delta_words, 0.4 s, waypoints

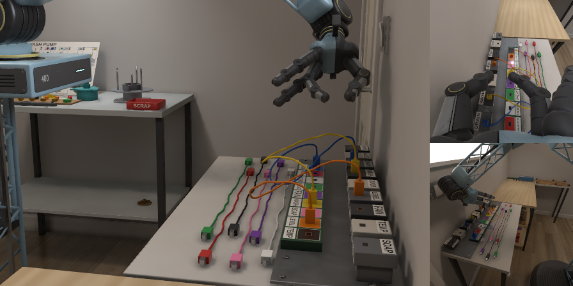R 261 160 1182, -9 57 -82, -99 6 15, 29, tips 0 -28 176, 30 124 157, 0 25 178, -30 124 157. Base. Camera 394, 0 22 97, 100 0 0

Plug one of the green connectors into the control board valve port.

R left 85 up 4 near 65 tipaway 3 cw 1 close 1t500501500i500499501m500501500r500500500 B500500500
